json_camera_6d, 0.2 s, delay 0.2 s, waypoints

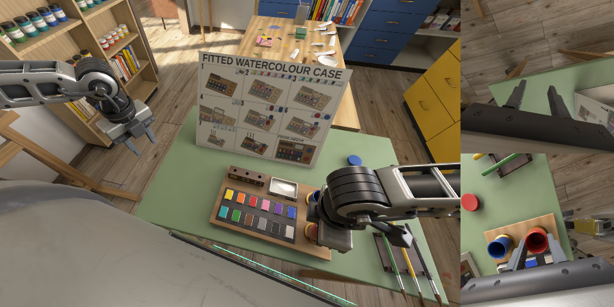R 218 180 404, 20 60 77, -32 79 -53, 40. L -249 -24 494, 0 56 83, 64 -64 43, 44. Base. Head 20 56. Camera 508, 0 -56 -83
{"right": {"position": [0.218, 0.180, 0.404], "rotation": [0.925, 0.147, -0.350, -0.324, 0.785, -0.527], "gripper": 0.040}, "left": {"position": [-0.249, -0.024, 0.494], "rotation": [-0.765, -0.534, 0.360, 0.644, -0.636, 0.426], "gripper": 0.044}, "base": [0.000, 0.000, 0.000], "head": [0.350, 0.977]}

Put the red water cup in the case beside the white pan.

{"right": {"position": [0.218, 0.186, 0.417], "rotation": [0.925, 0.147, -0.350, -0.324, 0.786, -0.527], "gripper": 0.030}, "left": {"position": [-0.249, -0.023, 0.494], "rotation": [-0.766, -0.535, 0.356, 0.643, -0.636, 0.428], "gripper": 0.044}, "base": [-0.001, 0.000, 0.000], "head": [0.347, 0.976]}
